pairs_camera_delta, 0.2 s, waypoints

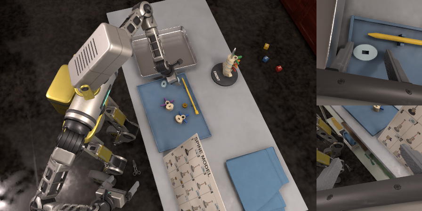R -143 317 1191, 40 -36 84, 92 10 -39, 110. L 110 -152 1671, 44 26 86, 26 88 -40, 58. Base. Camera 1477, 1 -42 -91

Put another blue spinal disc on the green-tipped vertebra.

R: position x=+0 y=+0 z=+0 | L: position x=+2 y=+8 z=-2 rotation rx=-0.4 ry=+0.2 rz=+0.1 grip=+1 | base forward=+0 left=+0 turn_left=+0.0
